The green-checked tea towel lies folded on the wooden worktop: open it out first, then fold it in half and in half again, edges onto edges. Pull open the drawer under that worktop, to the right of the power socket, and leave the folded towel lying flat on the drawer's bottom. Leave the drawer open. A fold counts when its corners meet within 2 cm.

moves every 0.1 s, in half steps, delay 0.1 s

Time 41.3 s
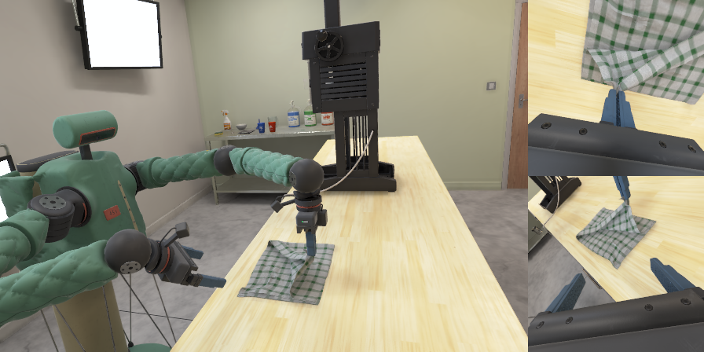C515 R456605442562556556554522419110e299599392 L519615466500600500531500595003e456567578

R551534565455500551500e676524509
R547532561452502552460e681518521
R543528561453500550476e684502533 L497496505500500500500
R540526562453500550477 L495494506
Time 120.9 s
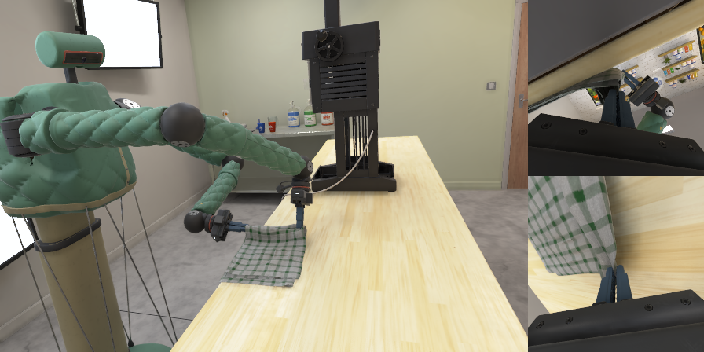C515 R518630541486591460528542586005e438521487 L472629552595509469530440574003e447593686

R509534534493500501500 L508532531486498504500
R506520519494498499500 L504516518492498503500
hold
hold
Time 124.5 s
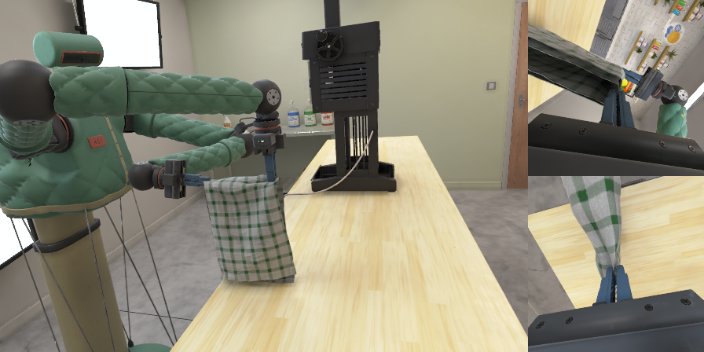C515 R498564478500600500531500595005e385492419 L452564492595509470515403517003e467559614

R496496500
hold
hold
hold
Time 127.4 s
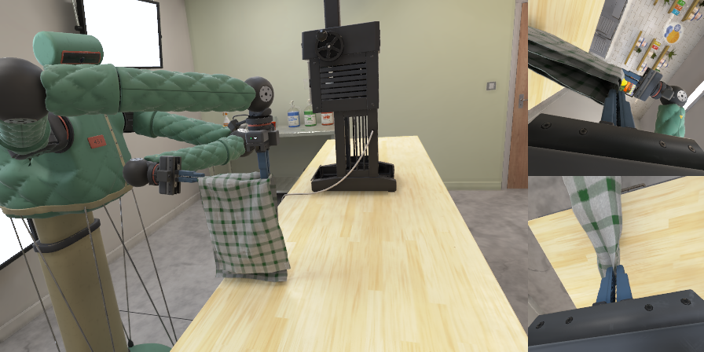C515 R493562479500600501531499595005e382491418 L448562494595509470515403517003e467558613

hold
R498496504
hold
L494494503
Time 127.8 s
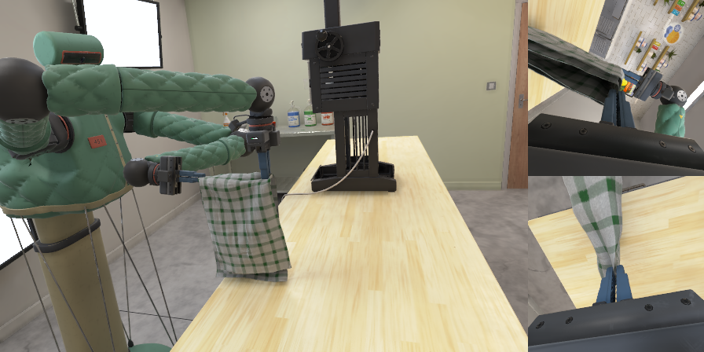C515 R493562479500600501531500595005e383491418 L449562494595509470515403517003e467557613

R495494504 L494494503
hold
hold
hold
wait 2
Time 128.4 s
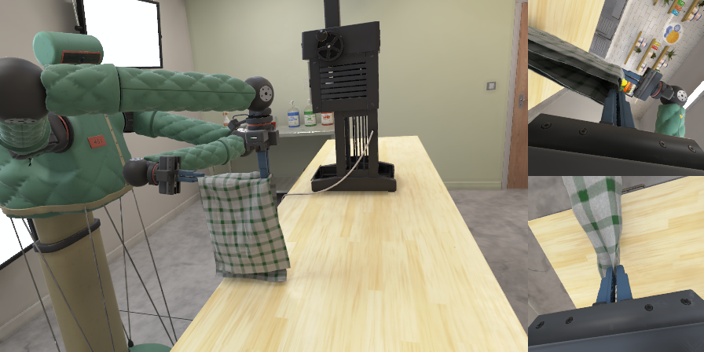C515 R493562479500600501531499595005e383491418 L448562494595509470515403517003e467557613

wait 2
R499516506 L496514507
R502534510e524522510 L500532513
R508548527497500501500e540520523 L507544529497500501500
R516546542495500502500 L513546543495500502500
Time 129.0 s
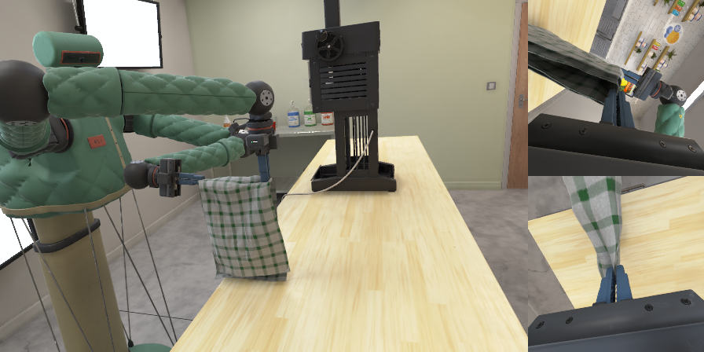C515 R493566480500600501531500595005e384492418 L448565495595509470515403517003e467559614

R519552558490500502500 L519550558495500502500e503530567
R521554563490500502500 L519554562495500502500e501528571
R523560568489500503500 L521562568492500503500e499530579
R525564568489500503500 L521566568492500503500
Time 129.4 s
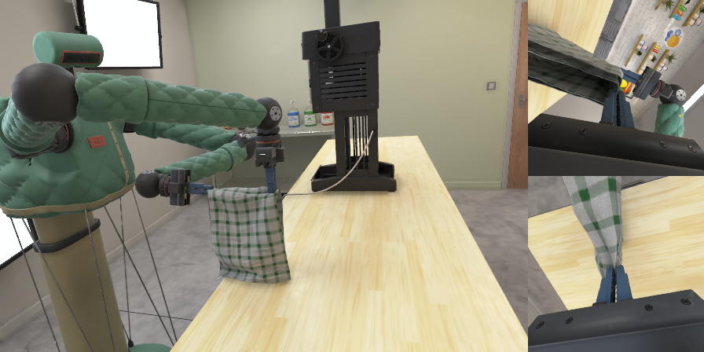C515 R497577490498600495531505595005e394494426 L453576505595509469516403521003e467565627

R526568570487500502500 L524570569492500503500
R528572571487500502500 L524574569492498503500e490534587
R527570573487500502500 L525574572492498503500e487530588
R525572572486500501500 L524574571492498503500e486528587
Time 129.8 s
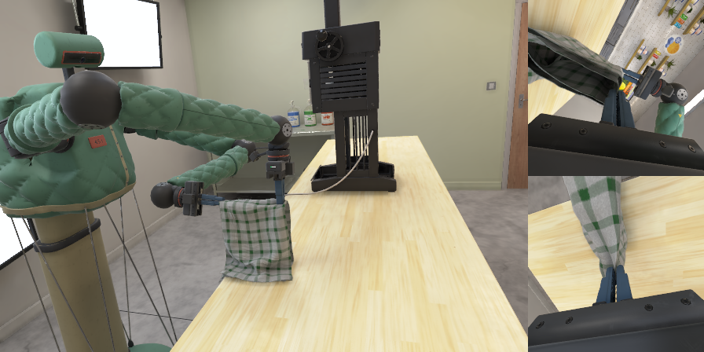C515 R503592504495599487531514594005e408499438 L458591518595509469517405527003e466572644

R524572569485500503500 L524576569489500503500e480530585
R525572565485500503500 L522574566488500505500e479528579
R525576565482498504500 L523578564486498504500e477528578
R524576562482498504500 L520578560486498504500e474528570
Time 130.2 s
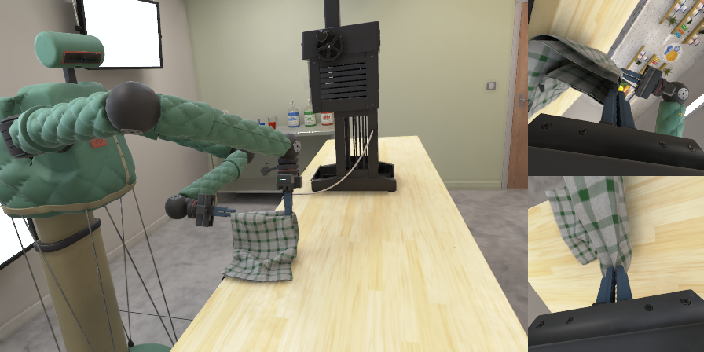C515 R508608518492597477530525592005e422506455 L463607532595509469520408533003e462578661

R522568557482500504500 L519572555486498504500e475524561
R518562548485500503500 L516564547486498504500e477522553
R514554541485500503500 L510558537486500506500e478522542
R511548531487500502500 L507550529486500504500e481520531
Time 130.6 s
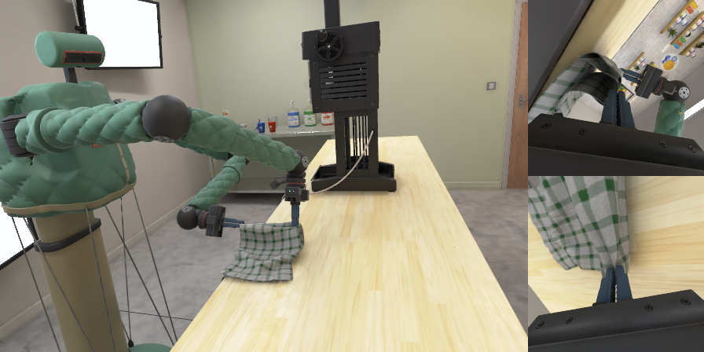C515 R513623531488593465529537588005e433516474 L468623544595509470522412543003e457583674

R507544529487500502500 L505546525486498504500e482520526
R507536522490500502500 L503540520488498505500e484516521
R503524515493498501500 L501524512
L498508504497500501500
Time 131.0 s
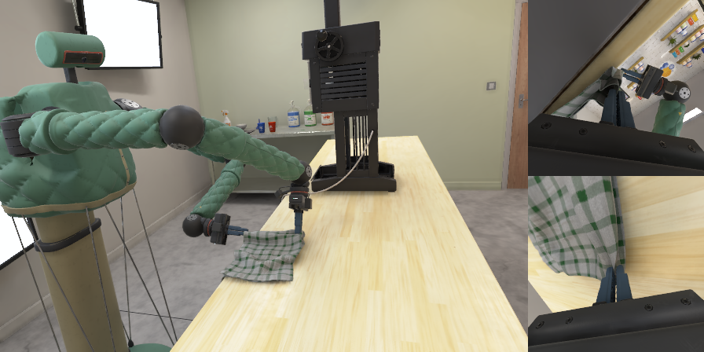C515 R516633537486589457528545585005e438523487 L470633550595509469524418551003e453587680

hold
hold
hold
hold
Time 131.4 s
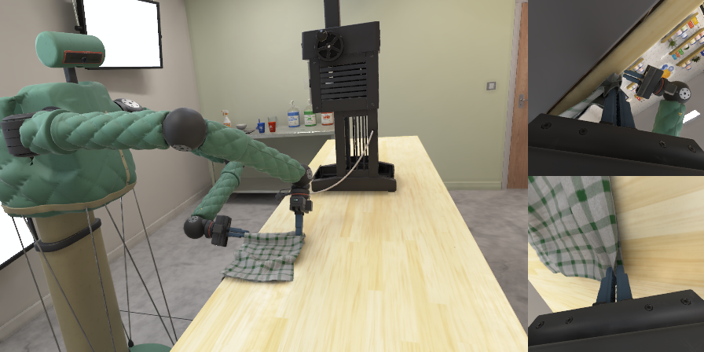C515 R516635538486588456527547584005e438524489 L471634551595509469525418552003e452588681

R492464485508500497500 L491464486
R486430470514500496500 L484430471e517482480
R481410454516500495500 L478412457e523478465
R475414448516500495500 L476414451e522482458
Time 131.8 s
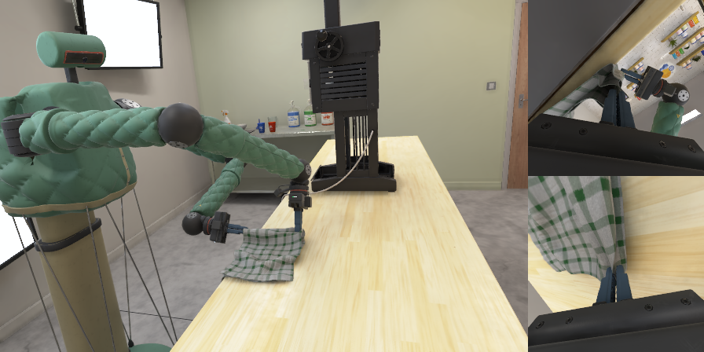C515 R515628535487591460528542586005e436519482 L470628548595509469525419552003e454586679

R474412439516500495500 L475412444e523484449
R472414433516500495500 L472414438e521486439
R471414431515500497500 L469412434498500499500e521486430
R469416430514500496500 L469414434e519486426
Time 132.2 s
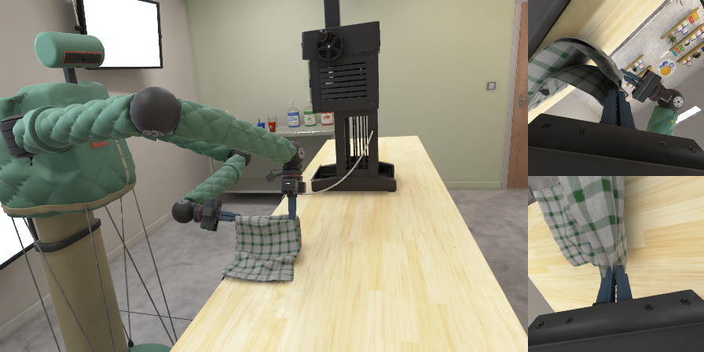C515 R510611523491595470529531590004e427508463 L465610537595509469525418552003e458583668

R469414430514500496500 L468414431e517486421
R469414430516500495500 L470414432497500501500e515484420
R469414430516500495500 L468412431e514480417
R470418432514500496500 L469416434e511480420
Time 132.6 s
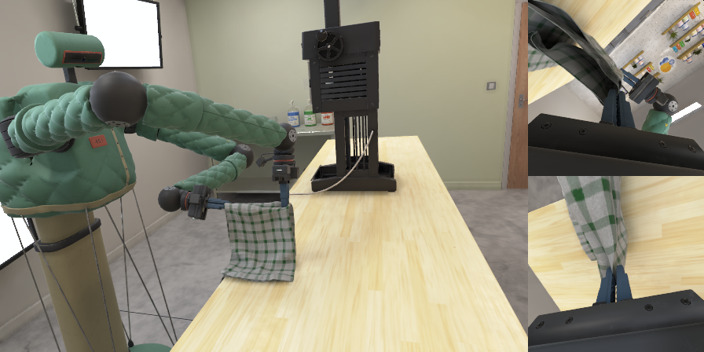C515 R505594509494598480530521593004e413499444 L460593523595509469525419553003e462580651

R472420438514500496500 L471420439e509478423
R475430444511500497500 L475432448e505482435
R477436449511500497500 L479436455e503480438
R480442456508500497500 L480442460e501482446
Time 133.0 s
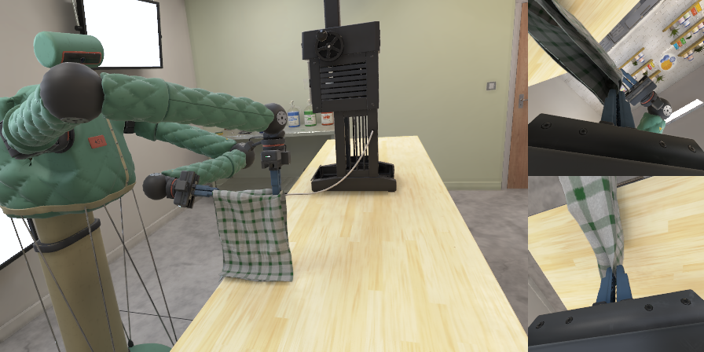C515 R499579495497599490531510595004e399494430 L454577509595509469525419553003e464575634

R480444456508500497500 L480444460e499482445
R481446458509500496500 L478446459e499482445
R481448458509500496500 L478446459e498482447
R480448460508500497500 L481448463e497482451
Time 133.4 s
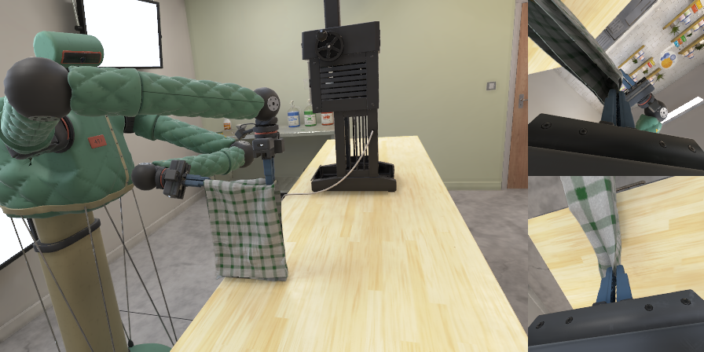C515 R496568486499600496531504595004e389491422 L450566500595509469525419553003e465571622

R486464475505500498500 L487466477
hold
hold
hold
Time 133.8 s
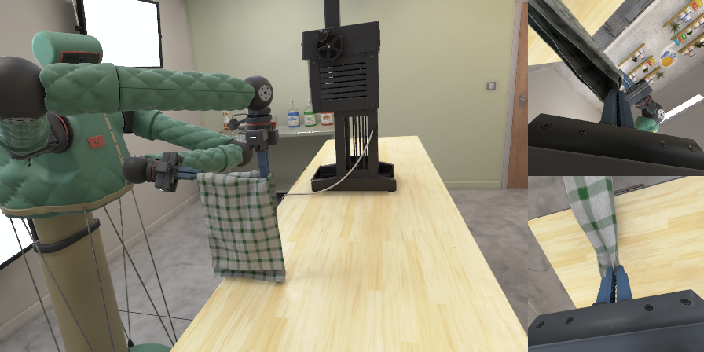C515 R493562479501600501531499595004e383490418 L448559494595509469525419553003e464568615

hold
hold
hold
hold
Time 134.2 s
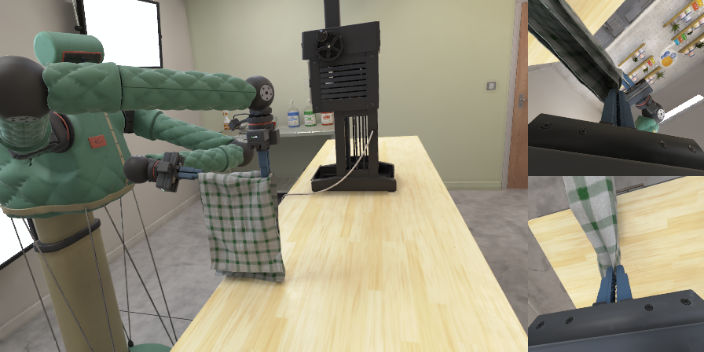C515 R493562480500600500531500595004e383490418 L449560494595509469525419554003e464568615

hold
hold
hold
hold
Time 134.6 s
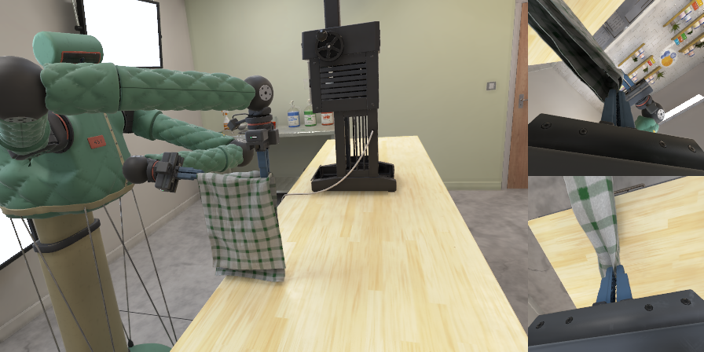C515 R493562479500600500531499595004e383490418 L448560494595509469525419553003e464568615

L496496503
hold
hold
hold
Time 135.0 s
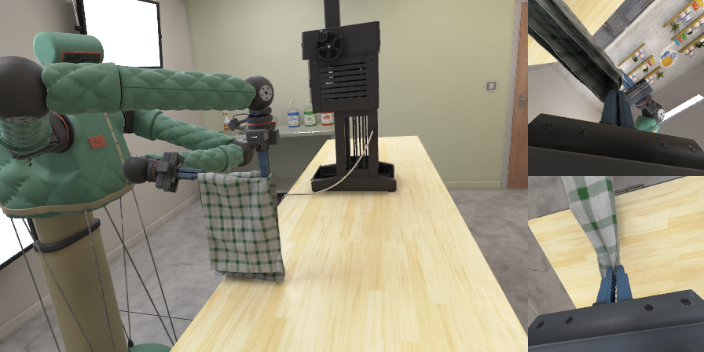C515 R493562480500600500531499595004e383490418 L448560494595509469525419553003e464568615

hold
hold
hold
hold
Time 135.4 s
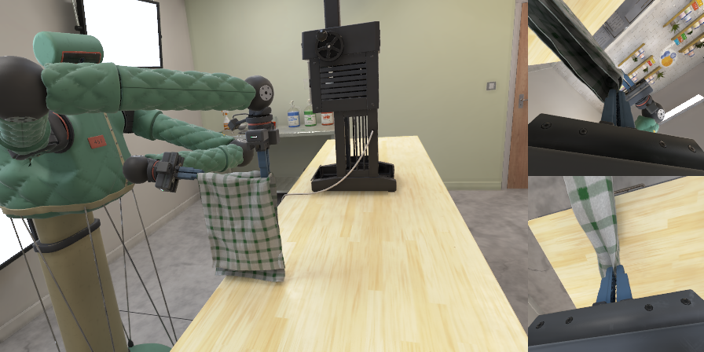C515 R493562480500600500531499595004e383490418 L448560494595509469525419553003e464568615

hold
hold
hold
hold
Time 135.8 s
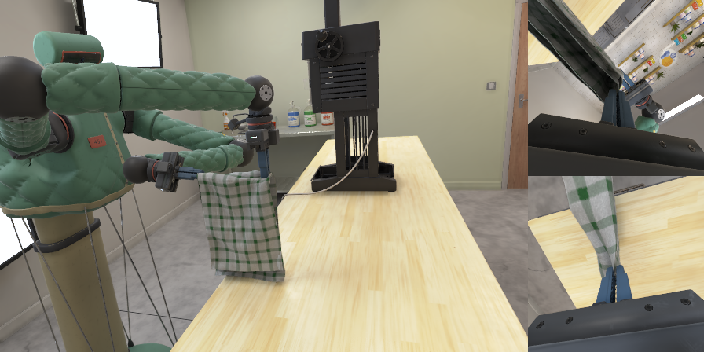C515 R493562480500600500531499595004e383490418 L448560494595509469525419553003e464568615

hold
hold
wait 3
R502494517 L502494517
R507492531 L507494531
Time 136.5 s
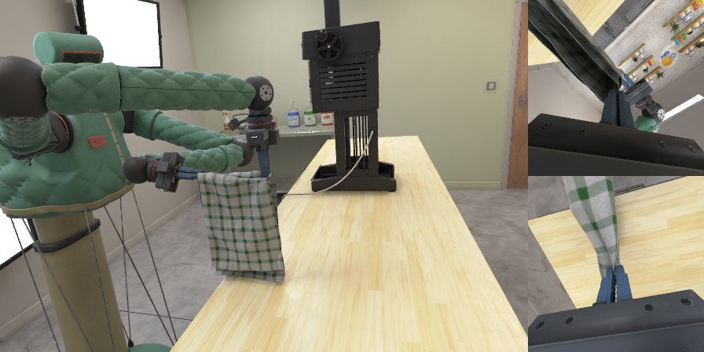C515 R493562480500600500531499595004e383490418 L448560494595509469525419553003e464568615

R511490540 L508494540
R510490537 L507494538
R506492523e526502518 L503494524
R500496509e517504511
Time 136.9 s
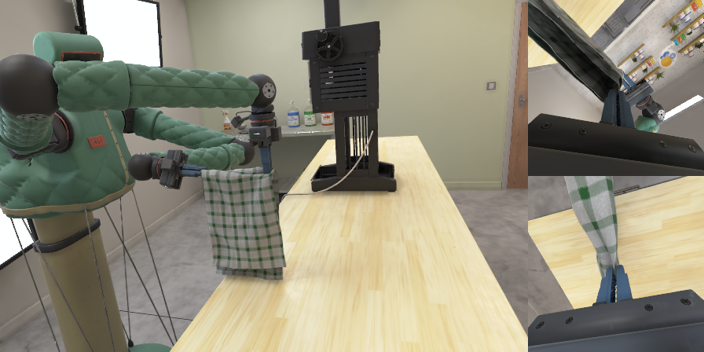C515 R495560486500600500531500595004e387490421 L450559501595509469525419553003e466568622

Re512508507 L496496500
hold
hold
hold
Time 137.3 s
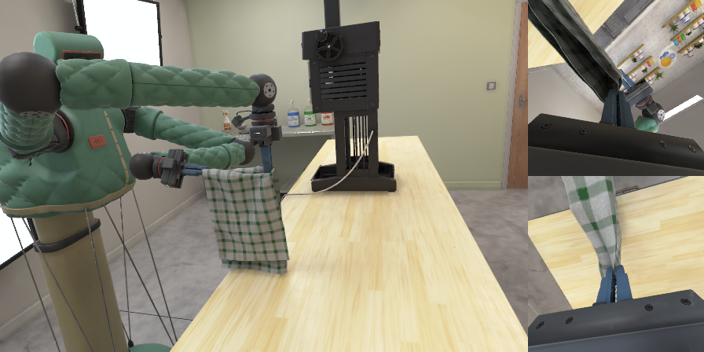C515 R495560486500600501531499595004e387489421 L450559501595509469525419553003e466568622

hold
hold
hold
hold
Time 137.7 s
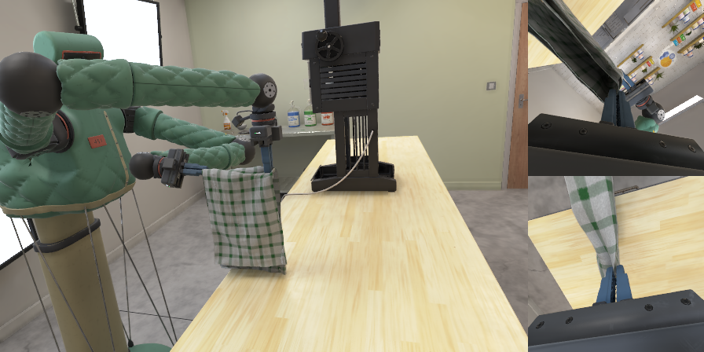C515 R496560487500600500531499595004e387489422 L451559502595509469525419554003e466568623

hold
L496496503
hold
hold
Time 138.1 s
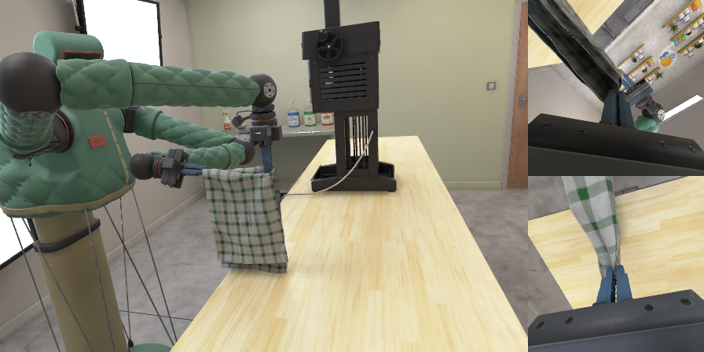C515 R495560487500600500531499595004e387489421 L451559501595509469525419553003e466568623

hold
hold
hold
hold
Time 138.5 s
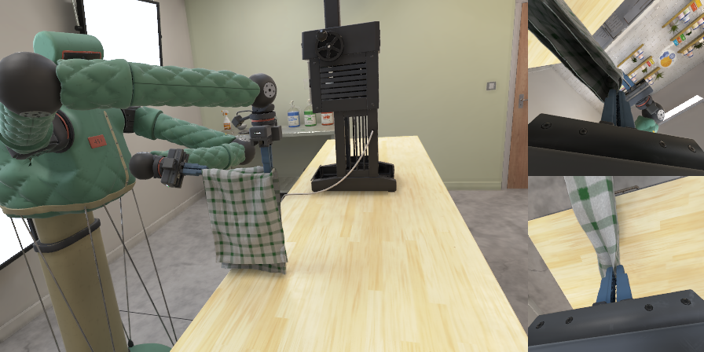C515 R496560487500600500531499595004e387489422 L451559501595509469525419553003e466568623

hold
hold
hold
hold
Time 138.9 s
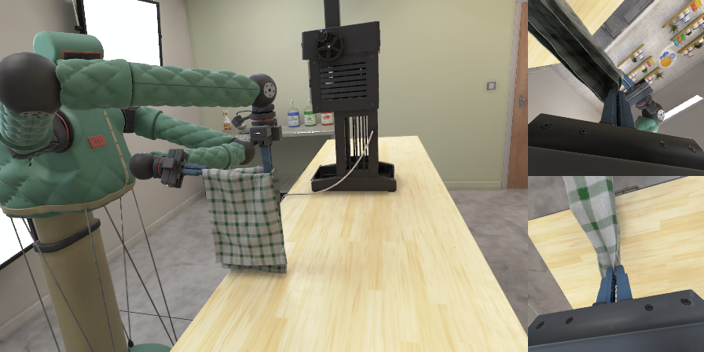C515 R495560487500600500531499595004e387489421 L451559501595509469525419553003e466568623

hold
hold
hold
hold
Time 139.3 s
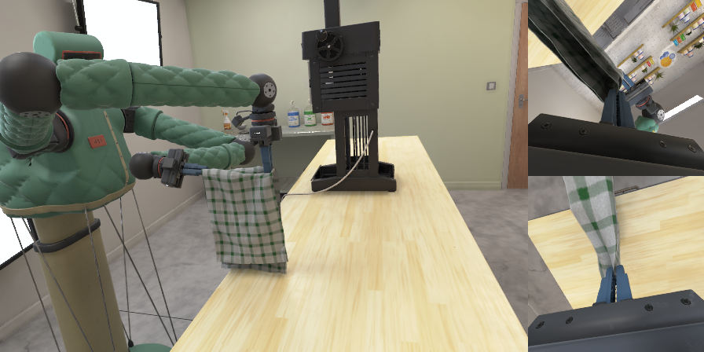C515 R496560487500600500531499595004e387489421 L451559501595509469525419553003e466568623

hold
hold
hold
hold
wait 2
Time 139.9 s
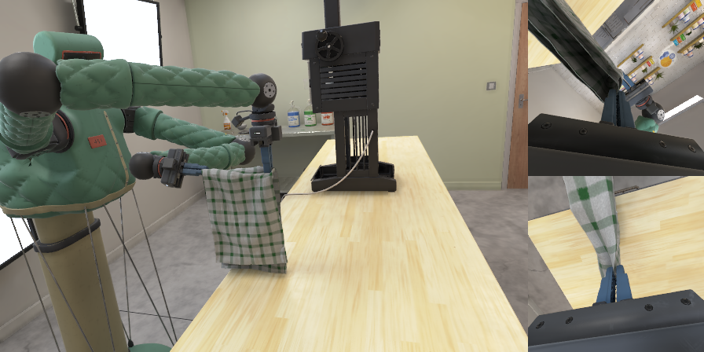C515 R495560487500600500531499595004e387489421 L451559501595509469525419553003e466568623

hold
hold
hold
R508498502 L507498504
R517502502 L516502504e503498515
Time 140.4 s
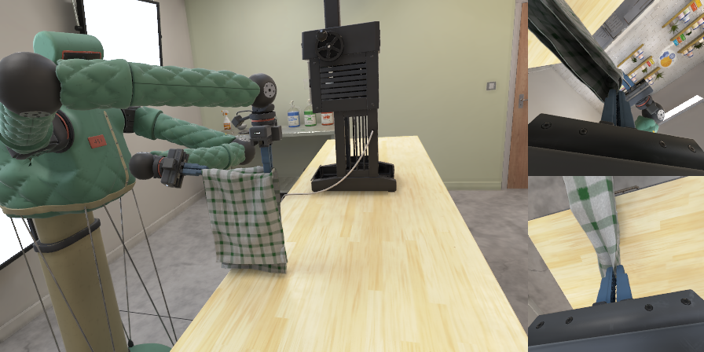C515 R496560487500600500531499595004e387489421 L451559501595509469525419553003e466568623

R517520507 L515516510e502504522
R508534511 L507528517e499514527
R495530513 L497526519e496518520
R488512514 L487512516e498510512
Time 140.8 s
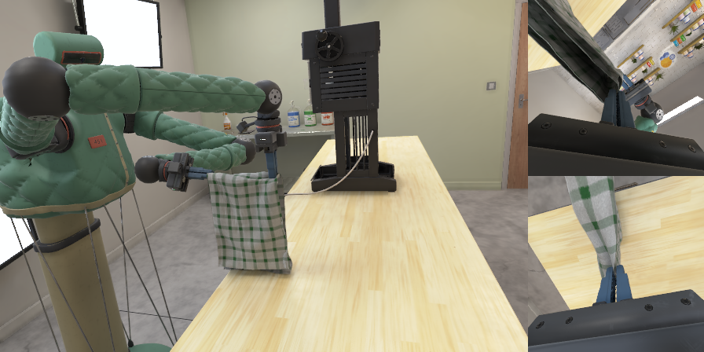C515 R498566488500600500531500595004e390491423 L454563503595509469525419553003e466569626

R484504514 L481504515
R485504515 L483504516
R492514519 L492512520
R505522525 L502520526
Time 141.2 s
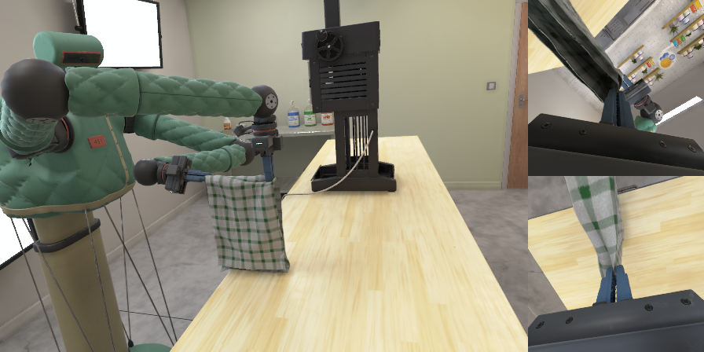C515 R496568490501600500531499595004e389492422 L451565506595509469525419553003e466570628

R514532537497500501500 L513530536
R520536551495500502500e559512547 L518538548
R524540562490500502500e567512558 L519544558e497514571
R524544567489500503500e573520563 L521550563e496514577
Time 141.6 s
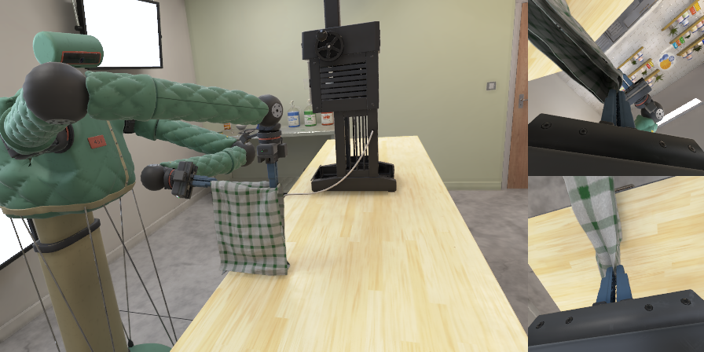C515 R499576498499600498531502595004e396494427 L454573513595509469525419553003e465573637

R525554568489500503500e576530570 L522558566e492518584
R526562570487500502500e577534577 L524566567e487520588
R528566571487500502500e579538582 L525570568e485516589
R529566574487500502500e578542588 L524572569e482514590
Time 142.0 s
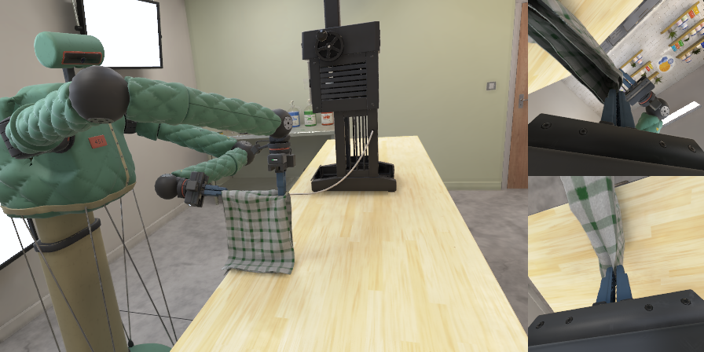C515 R505588512496599489531511594004e409496440 L460586527595509469525419554003e464577653

R527566573487500502500e575544594 L524572569e480512589
R526566570486500501500 L523572568e479512584
R526570570485500503500 L524574567e476512580
R525572568485500503500 L524576562e476510571
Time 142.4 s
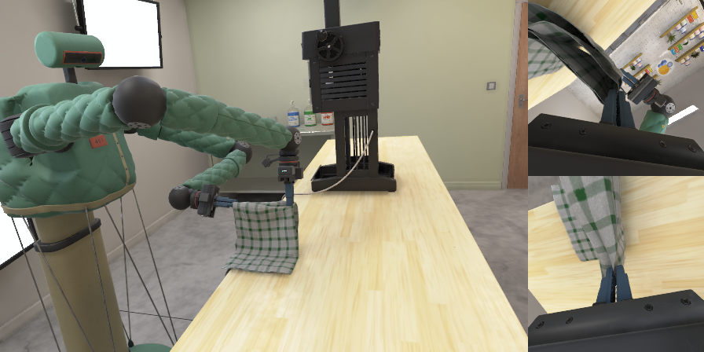C515 R511603527493598480530521593004e423503457 L465601541595509469525419554003e460579671

R526574563484500505500 L521576559e475510564
R524570558482500504500 L519576555e477508556
R520568556482498504500 L519572550e478508550
R519560546485498503500 L513562543e480508537
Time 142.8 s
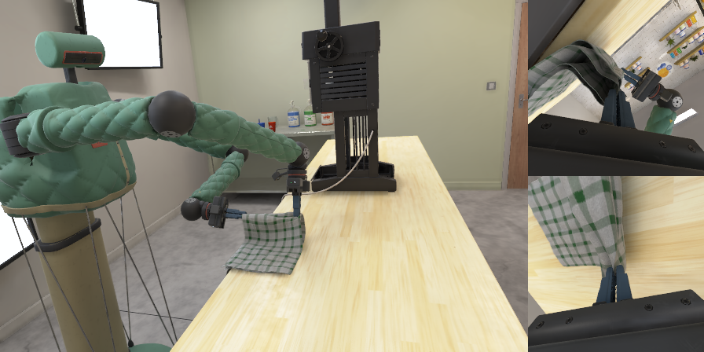C515 R516619541489594468529534589004e434512478 L471618553595509469525419554003e454582685

R514554537487500502500 L511554535e484508530
R509546530488500501500 L506546528e486506522
R508540527488500501500 L505544525e488506519
R507536526489500503500 L504540522e490506515
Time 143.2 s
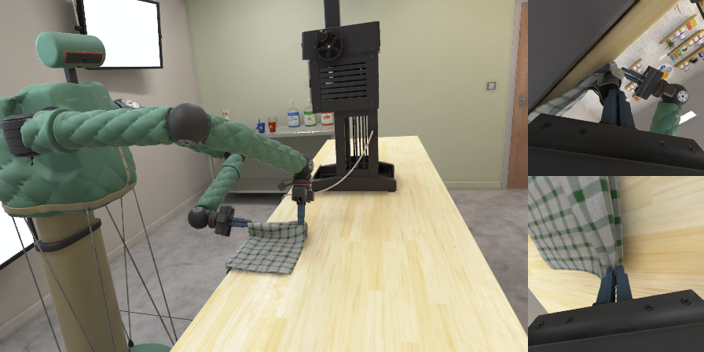C515 R520630549487591460528543586004e440521495 L474630561595509469525419554003e451583692

R504522518 L502524513
R502506505 L498506504
R499496497499498497490
hold
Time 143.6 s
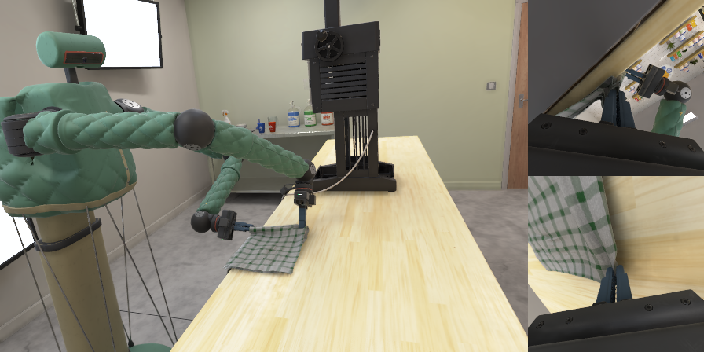C515 R521635552485589456528546584004e441527503 L475634564595509469525419554003e449584694

hold
R498498499500500500500
R498498499
hold
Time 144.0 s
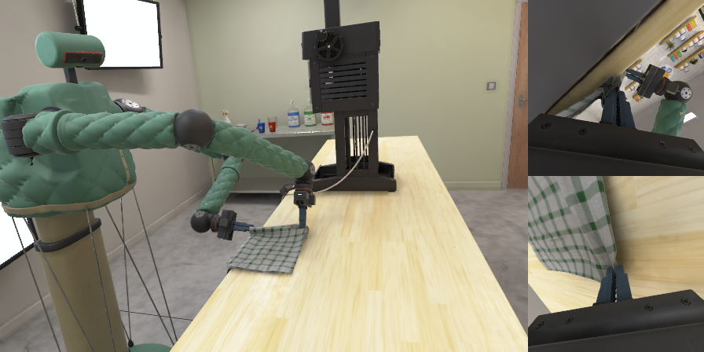C515 R521635552486588456527547584004e441526503 L475634564595509469525419554003e449584694

hold
hold
R497496496 L497496505
L501496512
R497496496 L501496516
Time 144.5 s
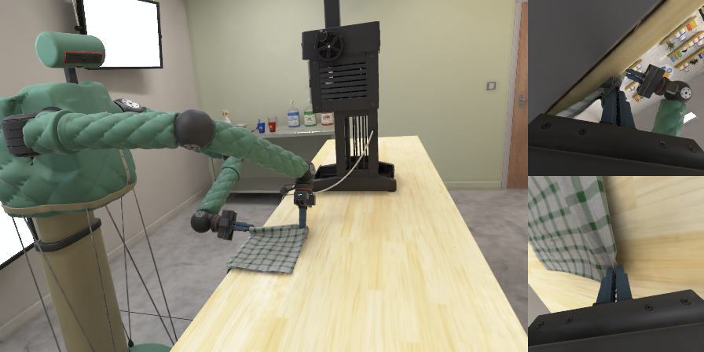C515 R521635552486588456527547584004e441527503 L475634564595509469525419554003e449584695

R497496496 L501496514
L500496509
hold
hold
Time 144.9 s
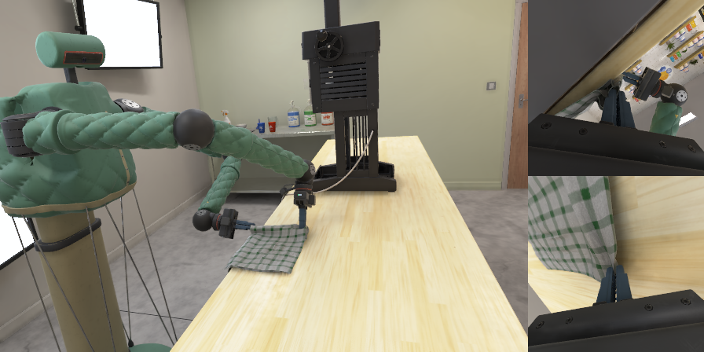C515 R521635552486588456527547584004e441526503 L476634567595509469525419554003e448583698

hold
R500496504
R503496511 L498496499
R506496514
R506496514 L498496499
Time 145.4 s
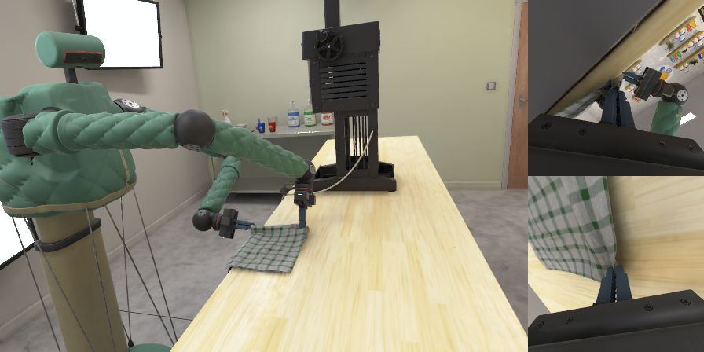C515 R521635553486588456527547584004e442527504 L476634567595509469525419554003e448583698

R506496514 L499496497
R505496512
R503496506
hold
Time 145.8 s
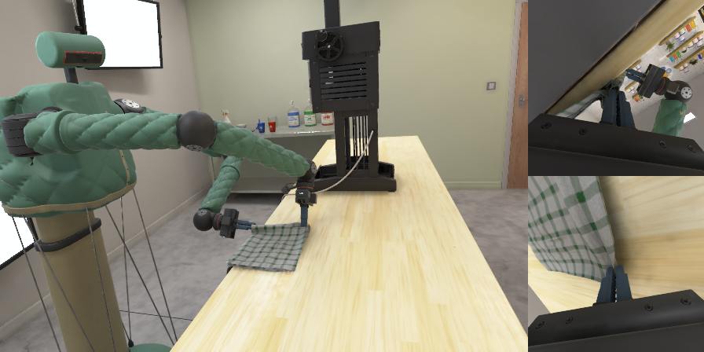C515 R523635556486588456527547584004e442528508 L477634567595509469525419554003e448583698

hold
hold
R489470478512500495500 L489470483e512490486
R481442458523500492500 L482442466e518488474
R478426443530500491500 L478426452e522488466
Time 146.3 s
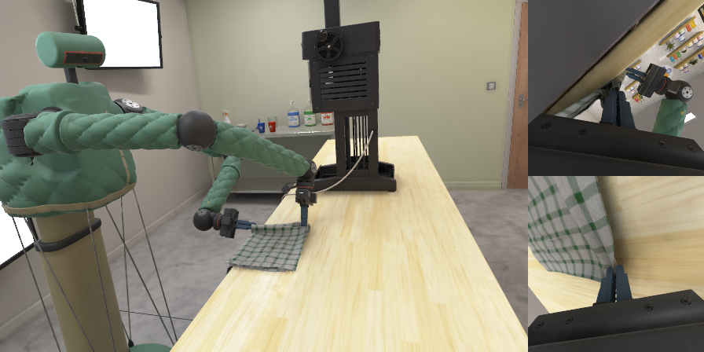C515 R522633556487590458528544585004e442526504 L476632566595509469525420554003e449582697

R475428444530500491500 L474428450e521490464
R475428440529500493500 L476426447e523490456
R474426437530500491500 L474424441e524492445
R473428431530500491500 L473424436e525494436
